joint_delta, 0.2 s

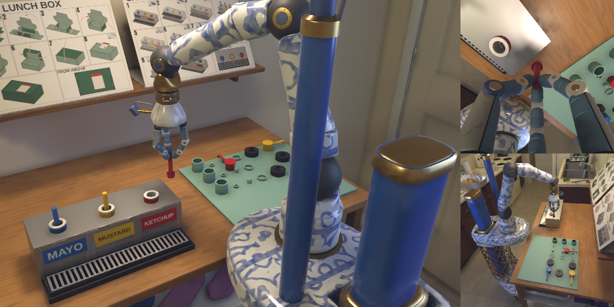R joints 7 15 38 108 -11 60 108, 427 175 214, 1 0 -100, 30 -95 0, 7, tips 0 -13 146, 10 5 146, -9 5 146. Torso joints 578. Base. Camera -550 630 790, 73 -49 -47, -54 -84 2

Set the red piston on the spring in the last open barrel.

R443498515486504518567493t500509496i490493494m512494493 B500500500
